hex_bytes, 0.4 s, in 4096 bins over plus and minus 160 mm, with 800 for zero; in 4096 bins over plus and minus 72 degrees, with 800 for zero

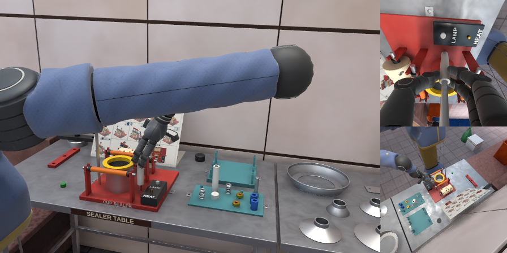R -160 513 1117, -42 91 7, -22 -2 -98, 11, tips 0 -18 176, 15 17 178, -15 15 178. Base. Camera 659, 1 32 95, 100 -4 0

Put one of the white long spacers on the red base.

87F80790F800800800FFE800800800800800800800800800800800800
